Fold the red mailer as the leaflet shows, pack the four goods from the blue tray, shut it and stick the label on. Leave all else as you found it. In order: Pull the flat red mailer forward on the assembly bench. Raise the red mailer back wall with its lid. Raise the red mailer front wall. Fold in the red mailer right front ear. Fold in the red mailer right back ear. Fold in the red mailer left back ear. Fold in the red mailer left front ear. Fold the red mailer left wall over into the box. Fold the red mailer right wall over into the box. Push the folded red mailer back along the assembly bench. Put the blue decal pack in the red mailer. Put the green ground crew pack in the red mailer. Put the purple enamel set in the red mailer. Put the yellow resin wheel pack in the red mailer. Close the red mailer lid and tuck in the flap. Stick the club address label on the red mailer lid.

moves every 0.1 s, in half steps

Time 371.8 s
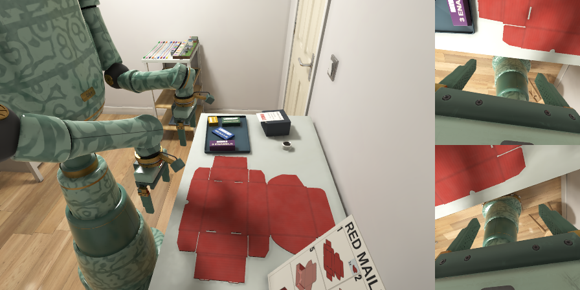C537 R456637380500600500479500402110e415548330 L472632447501600500480500402110e408587480

hold
E508490
E525469
E543447
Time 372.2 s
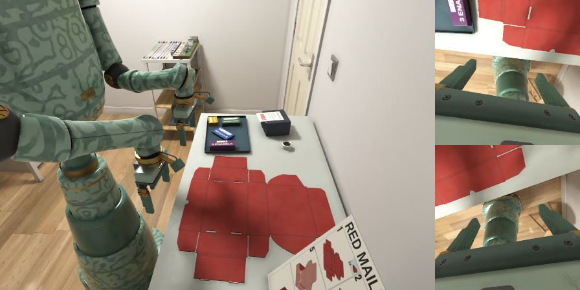C537 R456637380500600500479500402110e415548330 L472632447501600500480500402110e408587480

E549439
E538453
hold
hold
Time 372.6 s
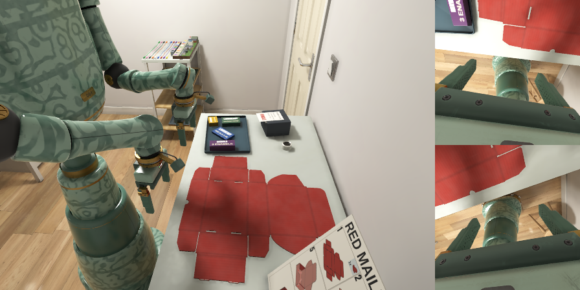C537 R456637380500600500479500402110e415548330 L472632447501600500480500402110e408587480

hold
hold
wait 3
L505496497500502498500
L518490490497504496500
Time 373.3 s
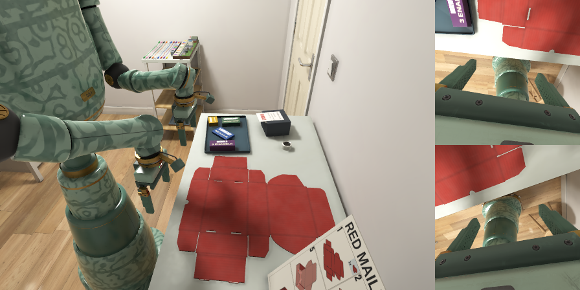C537 R456637380500600500479500402110e415548330 L473631446501600500479500402110e408587480

L541478479494508491500e539490512
L561466469493512487500e562482522
L578456465492516483500e580472528
L593444466492518481500e593458534
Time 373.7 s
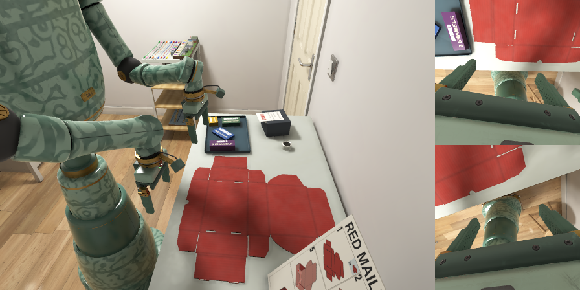C537 R456637380500600500479500402110e415548330 L486624440511599495470498405110e419583483

L603436474492516479500e602444540
L610428487494514479500e606430545
L616422506496510480500e604416550
L622414527496504480500e599404555
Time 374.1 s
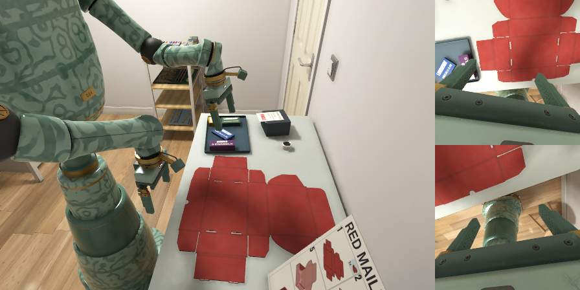C537 R456637380500600500479500402110e415548330 L509609439524597490462500408110e441570492

L622408548496498480500e588396557
R498498500 L618406565496492482500e571392557
L610402577494486483500e555396556
L597402584492484483500e540406553
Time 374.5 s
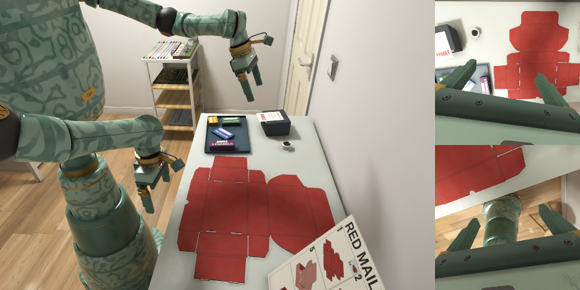C537 R456637380500600500479500402110e415548330 L533589452537592490468502405110e456548503

L583408583493484485500e526416548
L566422570493484487500e518432535
L546440554496486491500e508450527
L527462533496492493500e506470517
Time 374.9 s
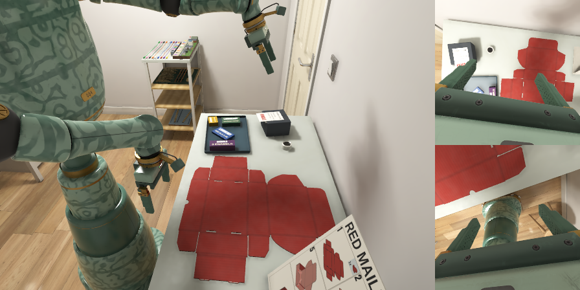C537 R456637381500600500479500402110e415548330 L546575466545589490479500402110e461533510

L512482516
hold
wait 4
L498498498
hold
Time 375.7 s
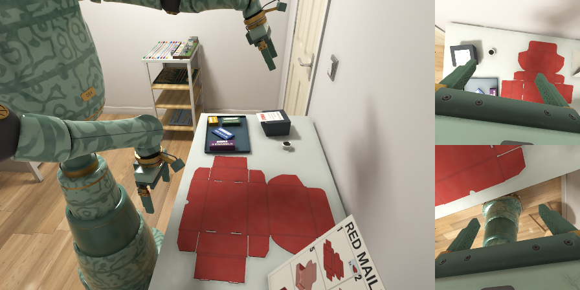C537 R456637380500600500479500402110e415548330 L547573467546588490479500402110e461532512

hold
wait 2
R501498504502502500500
R502496512506508501500
R506494521511514502500e502498502
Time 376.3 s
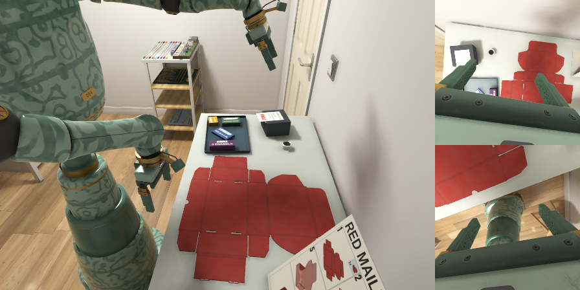C537 R456637382500600503475503403110e415549330 L547573467546588490479500402110e461532512

R511490532516520501500e505494503
R515484542523526501500e504494501
R519478551527534502500e504494501
R525470560534542505500e504496501
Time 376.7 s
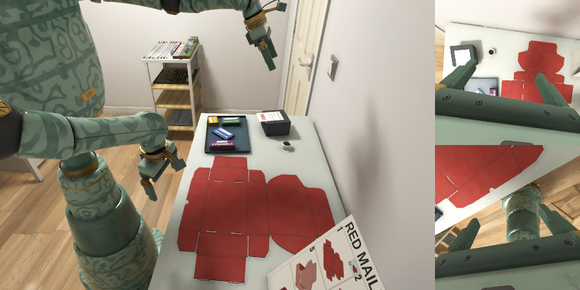C537 R460633391501598520455518412110e416548331 L547573467546588490479500402110e461532512

R532462567538548506500e507494503
R540452573543554509500e507494503
R551440577550562512500e507492503
R561426577554568515500e507492505
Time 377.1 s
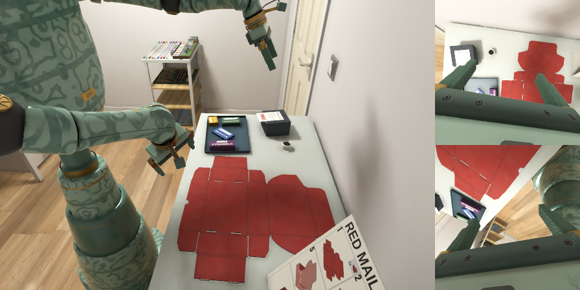C537 R469622407508587549424537447110e418546331 L547573467546588490479500402110e461532512

R573412577559572518500e507492505
R584398570564578523500e509492506
R598386557570582530500e509490504
R608378539576584533500e509490504
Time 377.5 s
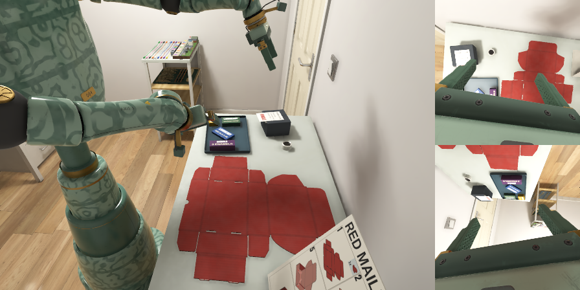C537 R488601420529561574405528514110e420544333 L547574467546588490479500402110e461531512

R617370520582586538500e507492505
R622368497586586541500e508492507
R623368474591586544500e509492506
R624376449596586547500e509492506
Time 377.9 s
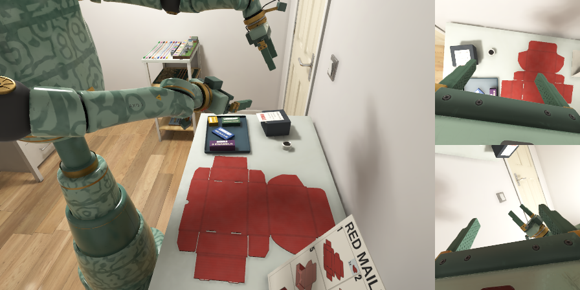C537 R513574418562528573432473568110e422541334 L547574467546588490479500402110e461531512

R619388426602584548500e510492508
R611404405604584546500e510490508
R596428392604580548500e510490508
R578448383604578546500e510490508
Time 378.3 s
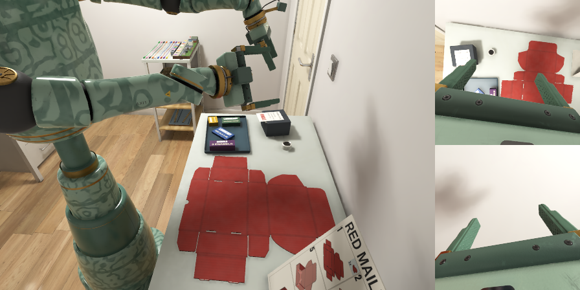C537 R535556398590511542490411545110e424539336 L547574467546588490479500402110e461532512

R561468381603576544500e508490509
R543490385601574542500e508490509
R526508392598574541500e510490510
R508522404592572540500e510488508
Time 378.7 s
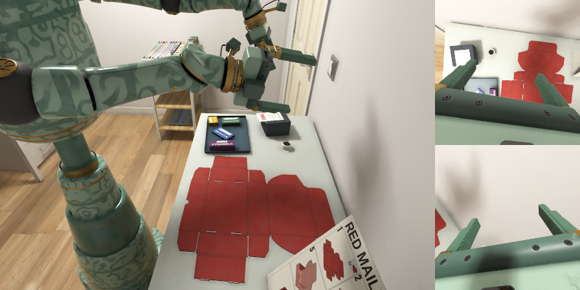C537 R543555375597525503525408471110e426536337 L547574467546588490479500402110e461532512

R494532422586566537500e510488508
R481536437581564536500e508490509
R472540453573560534500e508488509
R464538467564556533500e508488509
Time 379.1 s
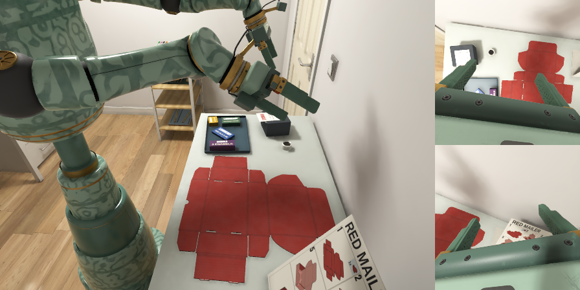C537 R539564363583553485518447417110e428534339 L547573467546588490479500402110e461531512

R461534480558552533500e508488509
R459530490551546530500e508490507
R459526498543540528500e505490505
R462520502536534525500e505492505
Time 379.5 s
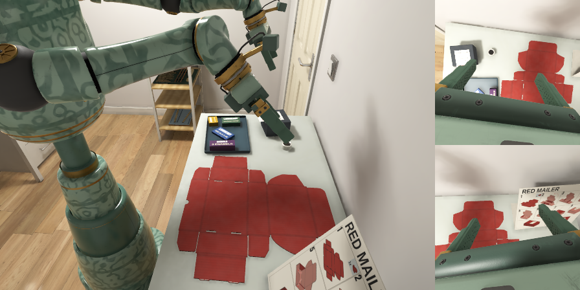C537 R531570361564575484497481402110e429532340 L547573467546588490479500402110e461532512

R464516505531530522500e505492505
R469512509526524519500
R473508510520518516500
R479506506515514513500
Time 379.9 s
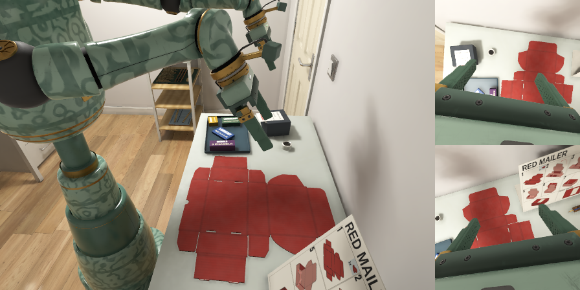C537 R525572363552585488482497402110e430531340 L547573467546588490479500402110e461532512

R487502505510510508500
hold
hold
R498500500
R498500500500500500500 B498496502
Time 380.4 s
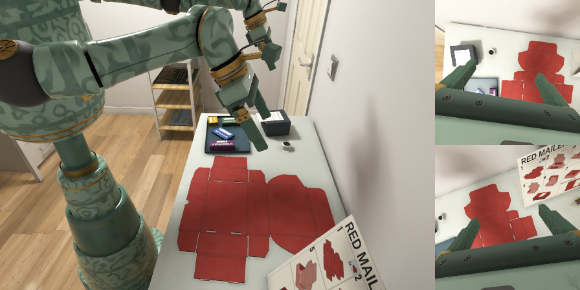C537 R524573363549586490479500402110e430531341 L547573467546588490479500402110e461532512

B494489505
B489480510
B484472514
B481465517
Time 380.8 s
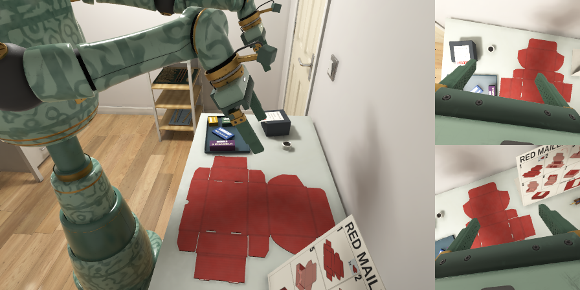C537 R521573361549587491482500402110e427531336 L541574466546588491481500402110e453532508

B479462518
R498498498 B479461519
B479463518
B482467516
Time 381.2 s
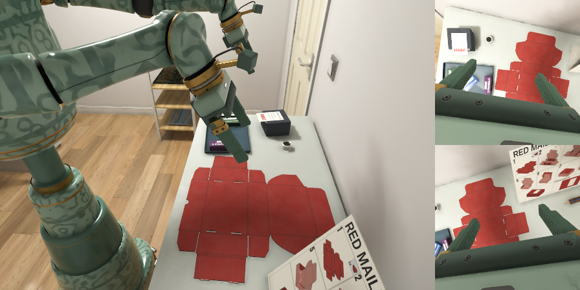C537 R512573355550586493487500401110e420531325 L527573460547588493487500401110e438532498

B486474513
B490482509
B495491504
hold
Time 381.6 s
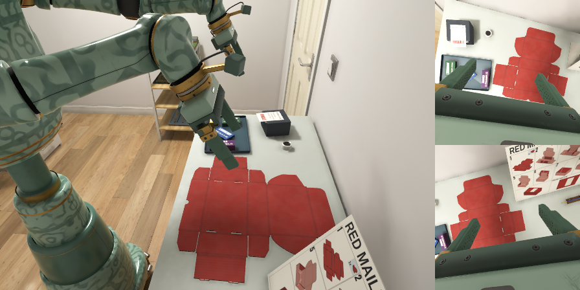C537 R508572352550586495490500401110e417531320 L519573457547588495489500401110e430532493

hold
hold
hold
hold
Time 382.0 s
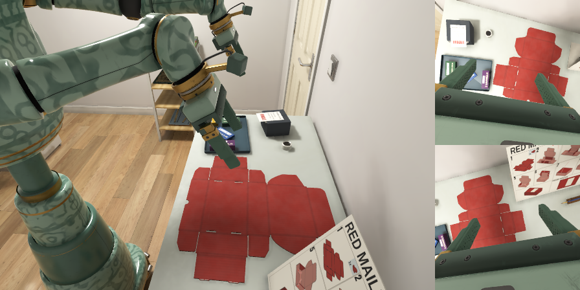C537 R508573352550586495490500401110e417531320 L520574458547588495489500401110e430532493

R498500498 L498500498
R500506502 L500506502
R500514502e500522502 L500514502e500520498
R498522502e500536504 L498522500e500534498
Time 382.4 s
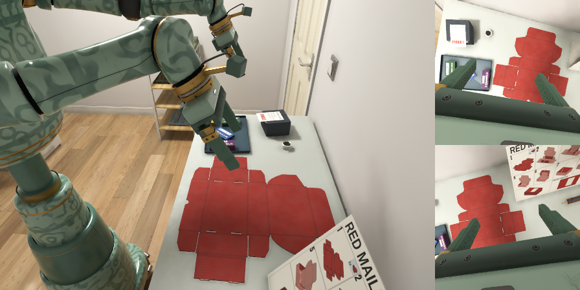C537 R508574352550586495490500401110e417533320 L520575458547588495489500401110e430533493

R498530498e500546502 L498530498e500544498
R500534498e500546502 L500532500e500544498
R500544500e500552502 L498546500e500550498
R500550502e500556502 L500552500e500554498
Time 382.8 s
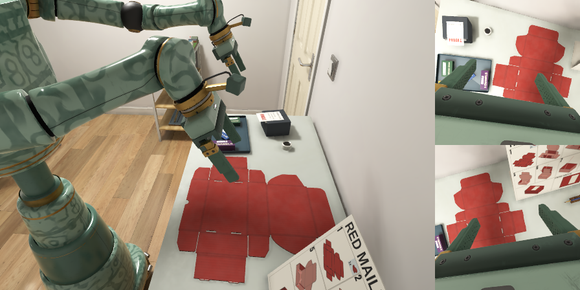C537 R508582352550586495490500401110e417543321 L520583458547588495489500401110e430543493

R498556500e500560502 L500556500e500558498
R498548500e500556500 L500548500e500554498
R500542500e502550500 L498540500e502548500
R500540500e502548500 L498540500e502546502
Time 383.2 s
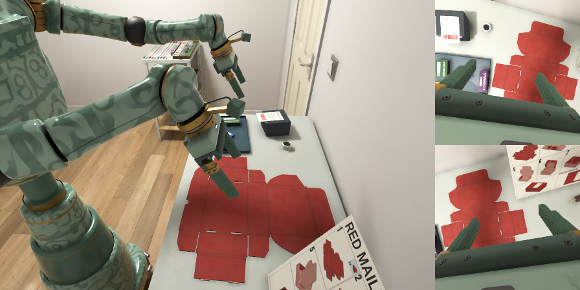C537 R508592352550586495489500401110e417554321 L520593458547588495489500401110e430554492

R498544500e502550500 L498542500e502548502
R498540500e502548498 L500542500e502548500
R498538500e502546498 L500540500e502546502
R500540500e502548500 L498542500e502546502
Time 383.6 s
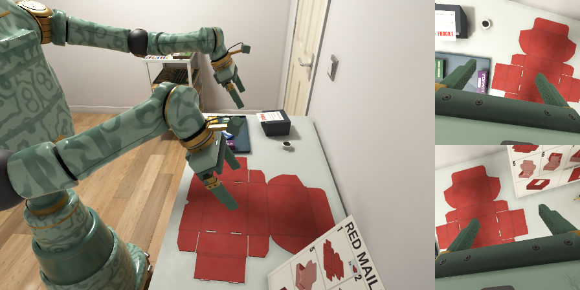C537 R508601352550587495490500401110e418564320 L520602458547588495489500401110e430564493

R500538500e504546500 L498538500e502544502
R500536500e504544498 L500536500e504542502
R498538500e504544496 L500536500e504544502
R498540500e504546498 L498538500e504546504
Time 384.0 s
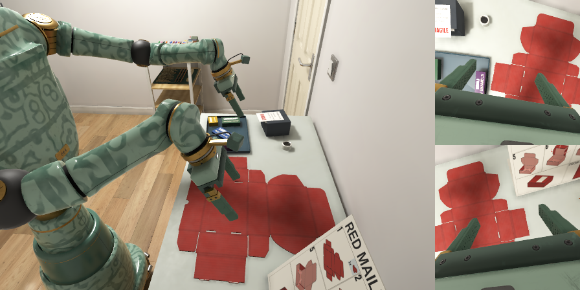C537 R508610352550587495490500401110e418574320 L520611458547588495489500401110e431573493

R500540500e504548498 L498540500e504546504
R500542500e504550498 L498544500e504548504
R498544500e504550498 L500542500e504548504
R498540498e504548496 L500540500e504546504
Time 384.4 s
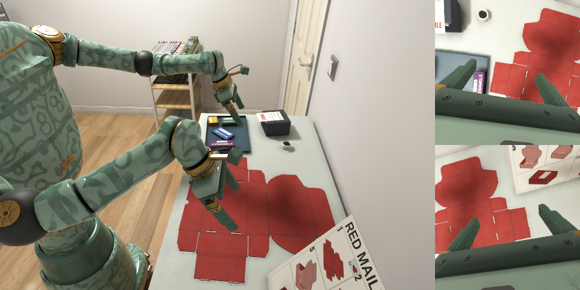C537 R508619352550587495489500401110e419584319 L520620458547588495489500401110e431583494

R498538500e504548498 L500538500e504546504
R498538500e506548497 L498538500e504546504
R500542500e506548497 L498542500e504546504
R500540500e506548497 L498540500e504546504
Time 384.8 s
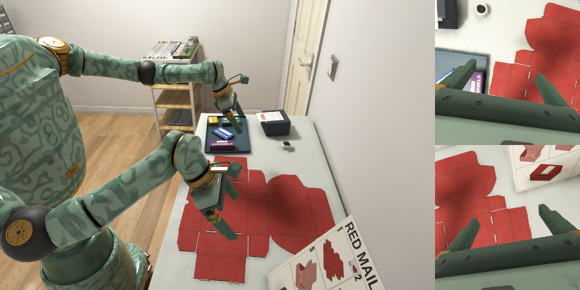C537 R508627352550587495489500401110e420594319 L520628458547588495489500401110e432593495

R498538500e506546497 L500536500e506544503
R498538500e506546495 L500538500e506544503
R498540500e506548495 L498540500e507546505
R500540500e506550497 L498542500e505548506
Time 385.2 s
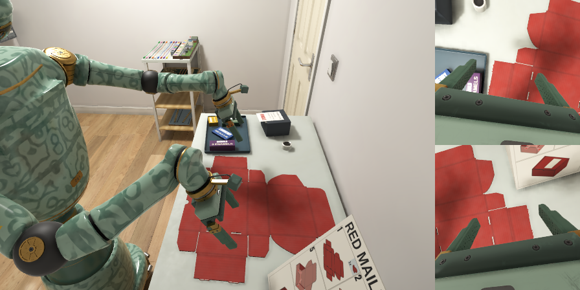C537 R508635352550587495489500401110e421604318 L520636457547588495489500401110e433602496

R500538500e508548497 L498538500e507546505
R500536502e508546495 L500536500e507544505
R498540500e508550495 L498538500e507546505
R498540500e506552495 L498540500e507548505
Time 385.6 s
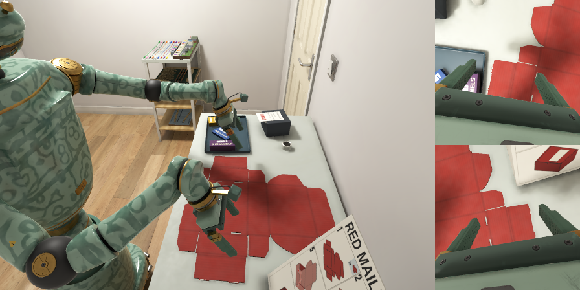C537 R508644352550586495489500401110e422614317 L520645458547588495489500401110e434612497

R498538500e508550495 L498536500e507546505
R498530500e510548495 L498530500e509544507
R498522500e510544497 L498524500e509540507
R500514500e506530499 L500514500e506526503
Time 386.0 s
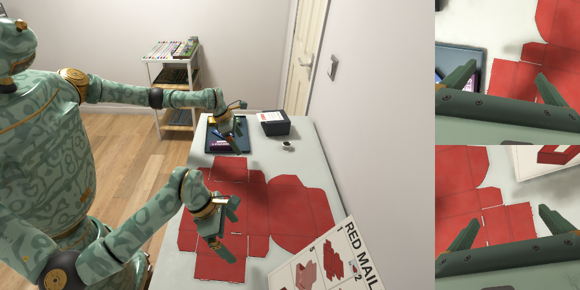C537 R508650352550587495489500401110e423624316 L520652458547588495489500401110e436621499

Re502516502 Le504512500
R498498500
hold
R498502500
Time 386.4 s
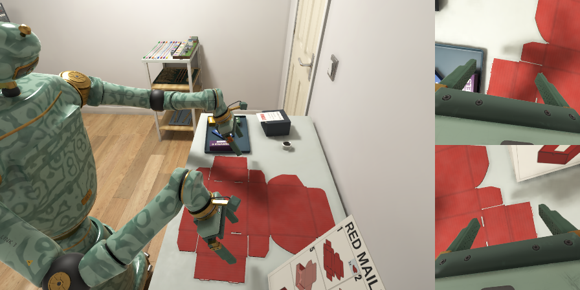C537 R508651352550586495489500401110e424626316 L520652458547588495489500401110e436623499

hold
R498502500500500500460 L498500500500500500460
R498500500500500500460 L498500500500500500460
R500500500500500500460 L498500500500500500460
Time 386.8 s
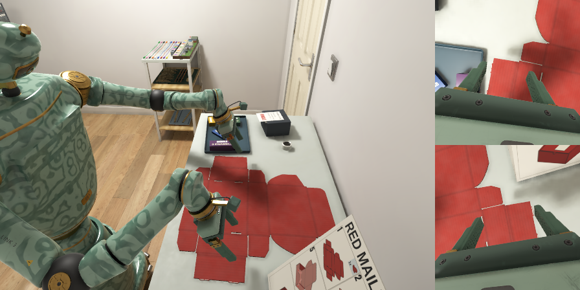C537 R508651352550587495489500401081e424626316 L520652458547588495489500401070e436623499

R500500500500500500460 L500500500500500500460
R500500500500500500460 L500500500500500500460
R498498500500500500460 L498500500500500500470
hold
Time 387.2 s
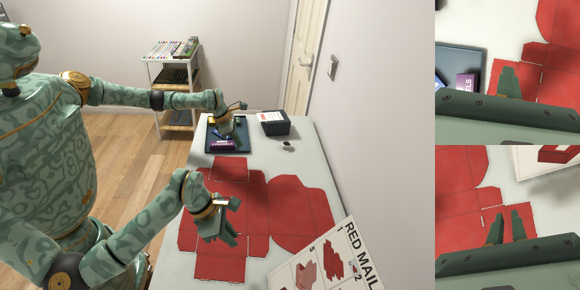C537 R508651352550587495489500401000e424626316 L520652458547588495489500401000e436623499

hold
hold
R514516495 L512514495
R535540488500500502500 L533536487
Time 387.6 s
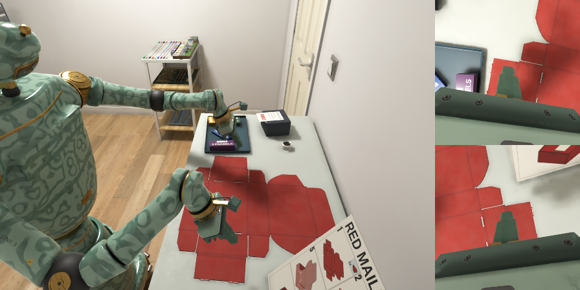C537 R509652352550587495489500401000e424626316 L521653457547588495489500401000e436623498

R552560483500500504500 L550556477
R562570482500498504500 L560566474
R551564483 L550564477
R531550489500500500500 L531552487
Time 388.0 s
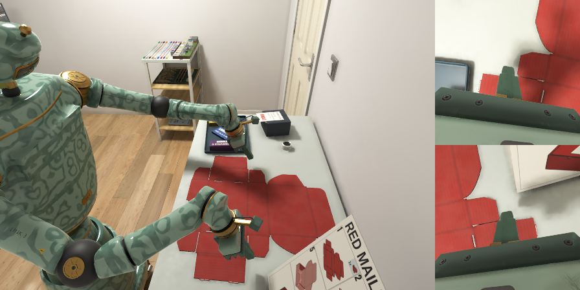C537 R520666348547588495490500400000e427625324 L532666453546589495489500401000e441624486

R512540497500500500500 L512540495
R502538502 L502538498
R495528507 L493528495
R486512516 L482514486
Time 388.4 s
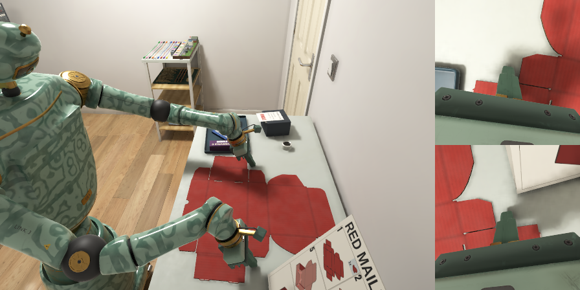C537 R522674348547588495490500400000e427627327 L533673452547588495489500401000e441626483

R470500519 L464506482
R449500511 L444506484500500502500
R434500501 L427506489
R423500496 L419506492
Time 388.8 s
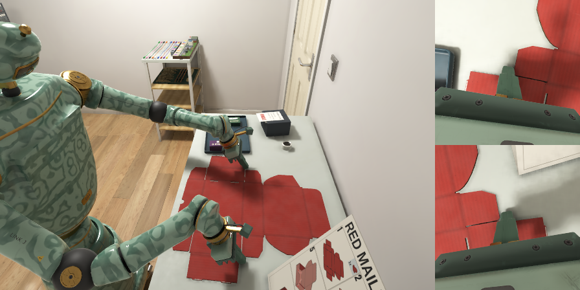C537 R512674351547588495490500401000e422633321 L524673449548588495490501401000e436631489

R419500494e454526444 L415506493
R415502491e452522443 L408506489
R412502487 L408506487e468514543
R416502484 L412506485
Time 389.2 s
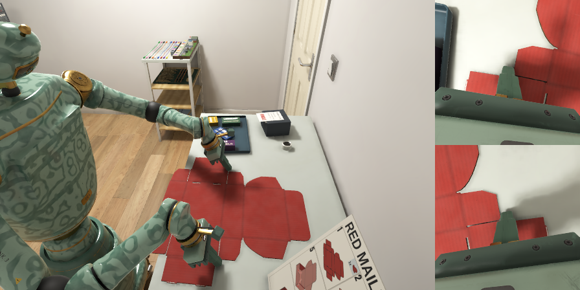C537 R495674349548588495490500401000e412638309 L507673447548587495490500401000e428635499

R424500484 L420506484
R432502485 L426504483
R444500486 L438504484
R456500486 L452504487
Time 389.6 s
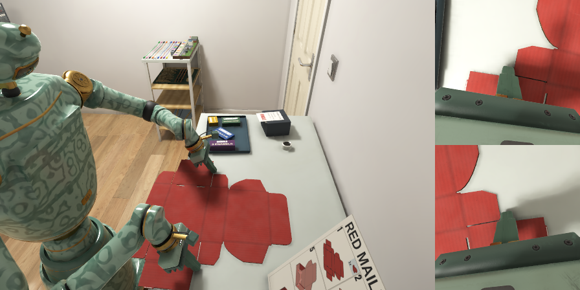C537 R482674346548588495490500401000e403640300 L493673444548588495490500401000e424637503

R471500491 L469504491
R487502495500500502500 L483504496
hold
hold
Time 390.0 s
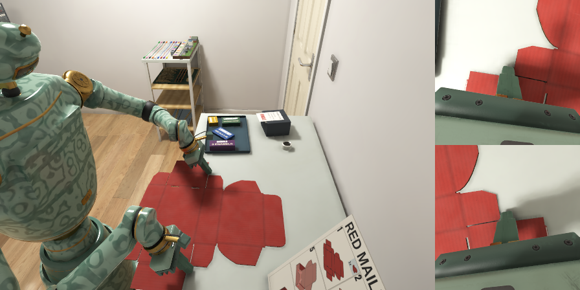C537 R478674344547588495490500401000e400640298 L489673442547588495490500401000e423638504

R504496500 L498500500
R520478496502500502500 L496472498
R536460494508498501500 L491442495500500502500
R534468495520498502500 L472436479501500508500
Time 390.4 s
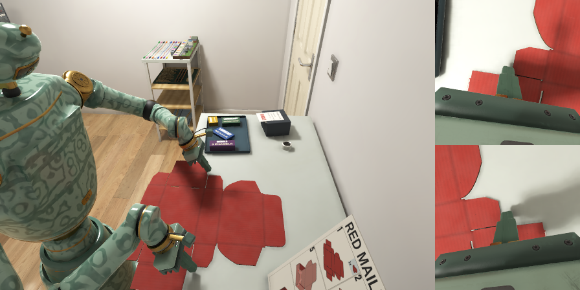C537 R482670344546589498490502401000e403638299 L489668442547588495489500401000e425636504

R519488494533496505500 L445454457501500514525
R511500493539494506500 L423478437502500520500
R509502493541494506500 L412494431502500522523
R510502495543494506500 L406502427502500524500
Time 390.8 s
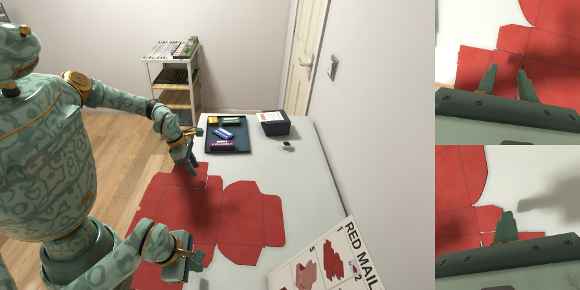C537 R485669343542588522493528404000e400637296 L474662431536593496489500401038e431633498

R510502495543494506500 L406504427502500524514
R510500495541494506500 L404504425503500526500
R509500493541494506500 L404504425503500526512
R511500493541494506500 L406508427502500524500e529484431
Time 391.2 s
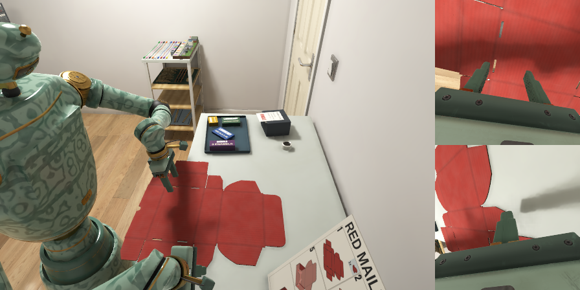C537 R488669341537579549495554416000e398638295 L455663416520598498490500401064e439628486

R509500493543494506500 L412516429502500522500e517498428
R509498493541494506500 L433536434502500516500e499522434
R509496493541494506500 L456552444e484540445
R511496493539494506500 L474550462e480542464
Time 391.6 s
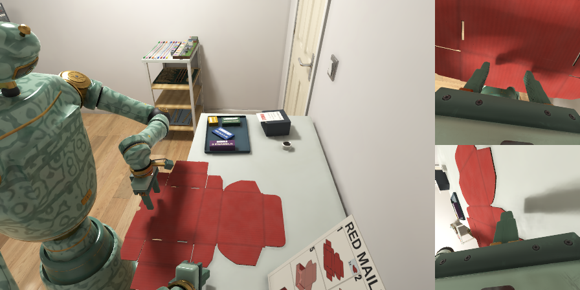C537 R490669339531562572496577436000e400639298 L442670402509600500490501401064e439632473

R509496493537496504500 L488536477e482534480
R506496495526498503500 L497530490
R504498502516498502500 L502530498
R508500523506498501500 L504532500
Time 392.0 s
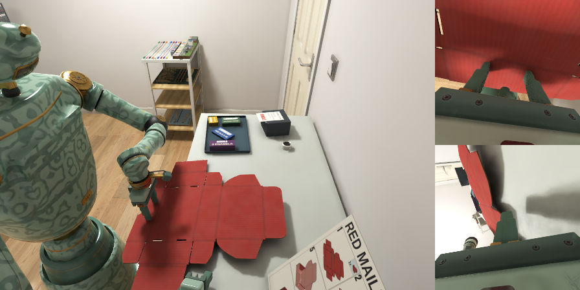C537 R491668338528547584495588453000e404639301 L440677399509600499490500401064e436638470

R513504549502498502500 L504532500
R515504565 L502520502
R515504569500498500500 L500506502
R515504567498498500500
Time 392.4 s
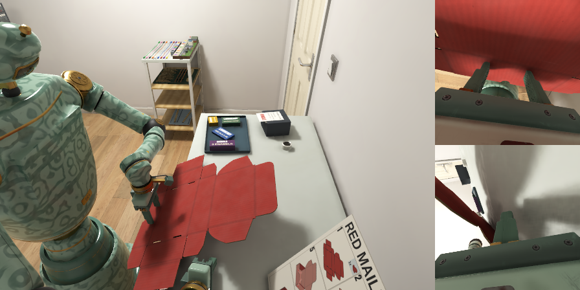C537 R494669350526546585495589454000e407641307 L441682399509600499490500401064e434641470

R515506569498498502500 L500500500
R515504565500498502500
R512502555
R507502531
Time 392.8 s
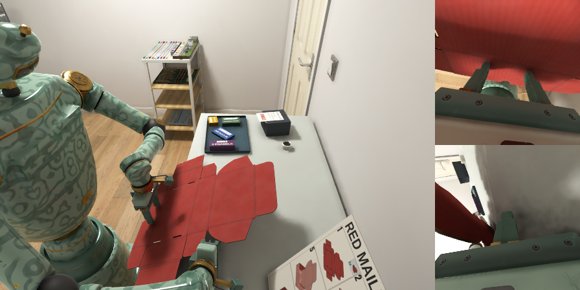C537 R497670363524546585495588453000e412642314 L441682399509600499490500401064e433641470

R501500512
hold
hold
hold
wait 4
